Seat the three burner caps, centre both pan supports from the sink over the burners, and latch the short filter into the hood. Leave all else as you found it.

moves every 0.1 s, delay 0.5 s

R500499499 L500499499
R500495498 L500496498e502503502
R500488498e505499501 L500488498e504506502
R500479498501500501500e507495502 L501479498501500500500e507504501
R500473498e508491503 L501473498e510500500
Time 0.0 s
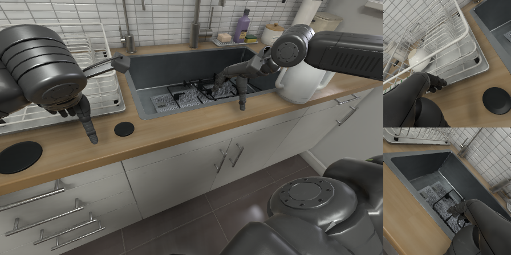C546 R537575366500600500434500575096t515488623i521606624m504606625r487607622l472604602e611515297 L443575326500600500565500424096t515512623i521394624m504394625r487393622l472396602e402537251 E459540

R501470498e506488504 L501470498e511497501
R500473499e504487505 L500474498500500501500e511494500
R500477499e503486504 L499477499e510492499
R499480499e503486504 L499481500500500500500e509491499
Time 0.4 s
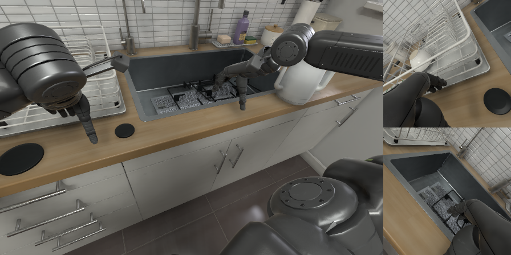C546 R536575367500600500434500575096t515488623i521606624m504606625r487607622l472604602e611517298 L442574326500600500566500424096t515512623i521394624m504394625r487393622l472396602e402541252 E459540

R499479499e502485504 L499480500e510492499
R499479499500500499500e502485505 L499480499e510494500
R499481500e501485505 L499481499e511497500
R499487500e501486504 L499488499e512501500
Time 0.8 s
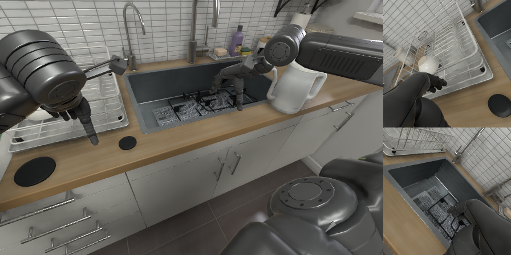C544 R532574371499600500434499575096t515488623i521606624m504606625r487607622l472604602e610523304 L438573330499600500566501425096t515512623i521394624m504394625r487393622l472396602e402550256 E459540

R498494500 L499496500e510508501
Le507508502
L499501499499500500500
hold
